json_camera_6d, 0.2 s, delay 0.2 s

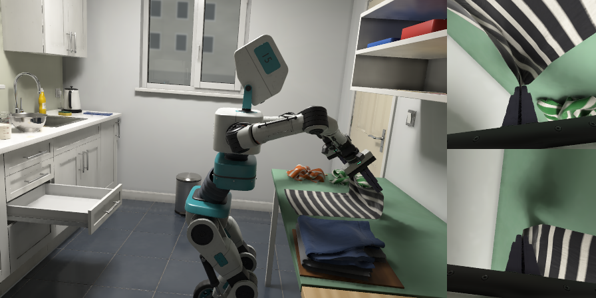R 654 168 1508, 64 76 14, -77 62 15, 2. L 659 110 1788, 64 76 13, -60 39 70, 3. Base. Camera 1353, 7 -98 -20
{"right": {"position": [0.654, 0.168, 1.508], "rotation": [-0.033, 0.203, -0.979, -0.771, 0.617, 0.154], "gripper": 0.002}, "left": {"position": [0.659, 0.110, 1.788], "rotation": [-0.481, 0.526, -0.702, -0.601, 0.386, 0.700], "gripper": 0.003}, "base": [0.000, 0.000, 0.000]}

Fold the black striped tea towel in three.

{"right": {"position": [0.613, 0.174, 1.511], "rotation": [-0.033, 0.202, -0.979, -0.748, 0.645, 0.158], "gripper": 0.000}, "left": {"position": [0.616, 0.116, 1.791], "rotation": [-0.427, 0.510, -0.747, -0.613, 0.443, 0.654], "gripper": 0.000}, "base": [0.000, 0.000, 0.000]}
